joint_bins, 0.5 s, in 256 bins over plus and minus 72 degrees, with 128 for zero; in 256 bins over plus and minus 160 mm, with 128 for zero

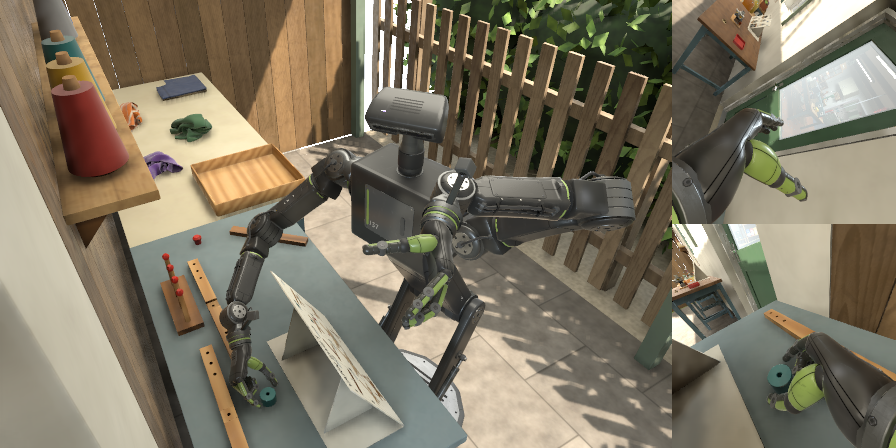R joints 44 31 -65 73 106 -30 1, 525 -27 29, -24 73 -64, 95 33 1, 37, tips 15 11 125, 15 82 125, 6 43 74, -10 40 66, -21 40 59. L joints 5 129 30 118 -112 63 0, 487 335 648, 97 -26 -2, -24 -91 33, 96, tips 15 12 123, 21 -106 124, 4 -106 125, -13 -107 122, -28 -104 102. Torso joints 455. Base. Camera 897 667 1151, -54 -59 -60, -72 69 -2

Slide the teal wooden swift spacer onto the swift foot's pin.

128 128 128 128 128 128 128 70 128 134 128 128 122 128 128 128 128 128 128 128 128 128 128 128 128 128 128 128 128 128 255 128 128 128 128 128 128 128 128 128 128 128 128 128 128 128 128 128 128 128
